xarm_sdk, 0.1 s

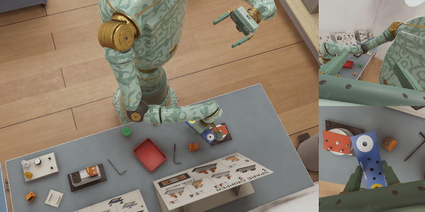R 442 -200 972, -1 0 -100, -17 -99 0, 46. L 326 65 1300, -37 -93 -7, -93 36 9, 110. Base. Camera 487 -726 2288, -18 35 -92, 82 56 5
right.set_servo_cartesian([442.5, -200.5, 971.7, -179.9, 0.4, -9.9])
right.set_gripper_position(354)
left.set_servo_cartesian([326.4, 64.6, 1299.8, 128.3, -83.6, -59.7])
left.set_gripper_position(850)
base.move(0.0, 0.0, 0.0)

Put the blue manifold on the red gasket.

right.set_servo_cartesian([460.2, -196.5, 978.2, -180.1, -0.1, -26.9])
right.set_gripper_position(276)
left.set_servo_cartesian([326.3, 65.0, 1299.7, 128.3, -83.6, -59.7])
